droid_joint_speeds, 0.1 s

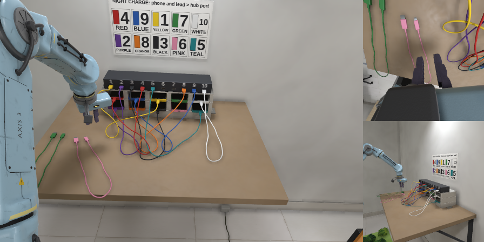R joints -39 39 -17 93 7 51 -56, 564 278 119, 9 11 -99, 81 -58 0, 19. Torso joints 536. Camera 15 -242 609, 78 27 -56, 36 -93 5

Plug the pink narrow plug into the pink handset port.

[0.34, -0.26, 0.45, 0.58, 0.74, -0.99, -0.27, 0.73, 0.000]
